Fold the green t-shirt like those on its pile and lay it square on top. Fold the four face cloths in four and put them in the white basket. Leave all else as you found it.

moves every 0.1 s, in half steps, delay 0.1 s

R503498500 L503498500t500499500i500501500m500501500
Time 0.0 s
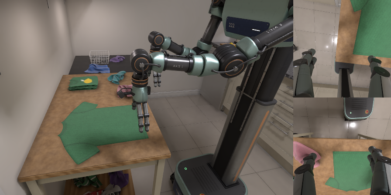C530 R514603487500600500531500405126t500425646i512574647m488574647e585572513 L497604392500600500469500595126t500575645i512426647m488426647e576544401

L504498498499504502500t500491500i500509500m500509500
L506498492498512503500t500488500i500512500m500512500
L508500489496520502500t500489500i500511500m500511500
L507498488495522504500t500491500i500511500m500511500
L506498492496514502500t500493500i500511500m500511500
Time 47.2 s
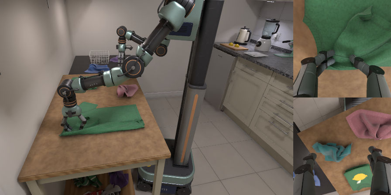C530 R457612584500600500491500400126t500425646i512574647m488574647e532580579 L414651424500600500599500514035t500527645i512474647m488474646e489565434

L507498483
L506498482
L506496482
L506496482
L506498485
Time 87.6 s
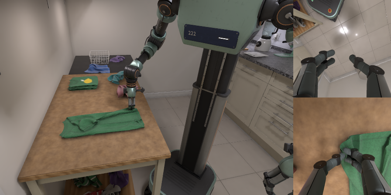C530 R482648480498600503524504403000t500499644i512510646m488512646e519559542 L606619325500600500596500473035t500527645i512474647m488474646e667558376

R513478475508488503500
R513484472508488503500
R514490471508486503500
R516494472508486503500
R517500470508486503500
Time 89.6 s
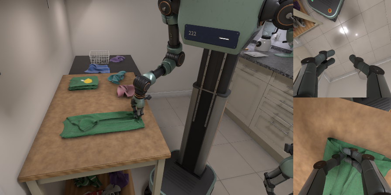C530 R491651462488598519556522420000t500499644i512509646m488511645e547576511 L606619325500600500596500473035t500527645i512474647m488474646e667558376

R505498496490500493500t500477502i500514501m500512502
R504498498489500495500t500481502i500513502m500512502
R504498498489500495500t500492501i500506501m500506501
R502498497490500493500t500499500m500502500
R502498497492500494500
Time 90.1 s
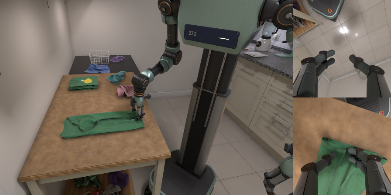C530 R492651460494599509556511418029t500476645i512522647m488522647e544575515 L606619325500600500596500473035t500527645i512474647m488474646e667558376

R501498498494500495500
hold
hold
R508498493497500500500
R515498483496498499500
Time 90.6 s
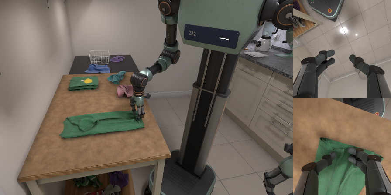C530 R492651459496600506557507418028t500477645i512522647m488522647e541574518 L606619325500600500596500473035t500527645i512474647m488474646e667558376

R517488480494498495500
R515476479492500494500
R508464489
R504454498497504498500
R498450506498510499500
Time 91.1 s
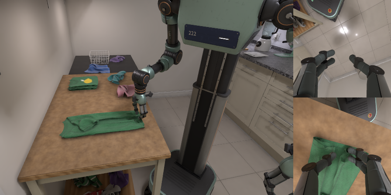C530 R496644454499600501557501418028t500477645i512522647m488522647e544574516 L606619325500600500596500473035t500527645i512474647m488474646e667558376

R492452514500516500500
R485454524500520500500
R482460531500520500500
R478466536500518500500
R477472538500516500500
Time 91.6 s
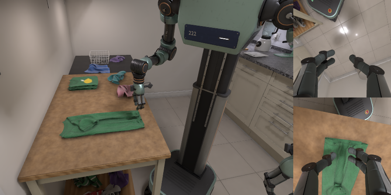C530 R493632460499600500543501410028t500477645i512522647m488522647e536571526 L606619325500600500596500473035t500527645i512474647m488474646e667558376

R476476539500514500500
R476478539500514500500
R480484535498510499500
R487490525498508499500
R495494514
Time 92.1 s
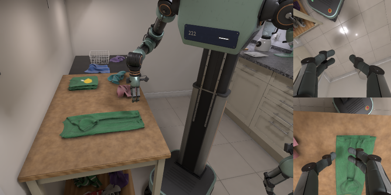C530 R487627470499600500532500405028t500477645i512522647m488522647e513556543 L606619325500600500596500473035t500527645i512474647m488474646e667558376

hold
hold
hold
hold
R499500502
B498500497
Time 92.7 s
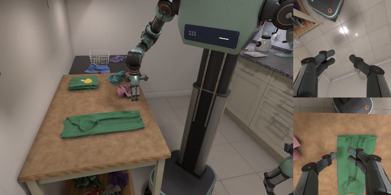C530 R487626470500600500531500405028t500477645i512522647m488522647e509552545 L606619325500600500596500473035t500527645i512474647m488474646e667558376

B491500488
B481501475
B472501461
B464502451
B457503442
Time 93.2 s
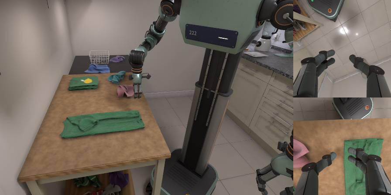C530 R492627482500600500524500403028t500477645i512522647m488522647e520552556 L601619329500600500594500466035t500527645i512474647m488474646e666557376

B451504433
B448504429
B447504428
B446505425
B449505428
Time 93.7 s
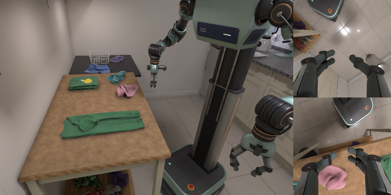C530 R520626524500600500499500400028t500477645i512522647m488522647e566552587 L587619348500600500582500443035t500527645i512474647m488474646e661558376

B453504434
B457503441
B464502451
B472502461
B482501473
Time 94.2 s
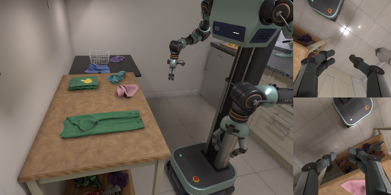C530 R556626554499600500475500403028t500477645i512522647m488522647e615552605 L579618367500600500567500425035t500527645i512474647m488474646e657558378

B492500488
hold
hold
hold
L502498501
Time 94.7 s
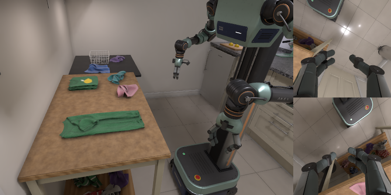C530 R563626559500600500470500405028t500477645i512522647m488522647e625552607 L577619371500600500563500422035t500527645i512474647m488474646e656558378

hold
hold
hold
hold
R483500493t500498500i500502500m500502500 L484500508t500499500i500501500m500501500
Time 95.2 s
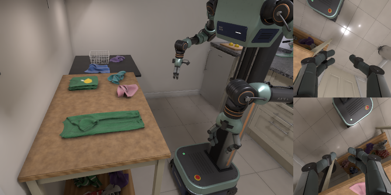C530 R564626559500600500470500405028t500477645i512522647m488522647e625552607 L578619371500600500563500422035t500527645i512474647m488474646e656558378

R465498484497500500500 L464498518502498501500t500497500i500503500m500502500
R444498474 L444498529502496501500t500500501i500501500m500499500
R429500465496500502500 L428500537503494500500t500496499i500504499m500503499
R422500458494500501500 L422500542503494500500t500501500i500499500m500500501
R425498457494500501500 L425498542502496501500i500499500
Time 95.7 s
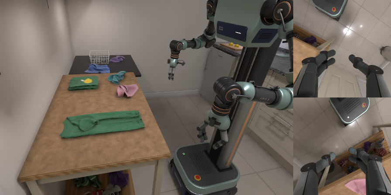C530 R552626553499600498470498405032t500475645i512524647m488524647e621565595 L566619377500600502565501424033t500525646i512476647m488475646e644569389

R426496456494500501500 L427498543502494501500i500499500
R430496454496500502500 L427498543502494501500
R432496450496500502500 L428498544503494502500
R433496449494500501500 L430498545503494502500m500500499
R433496446493500502500 L430498548503494502500
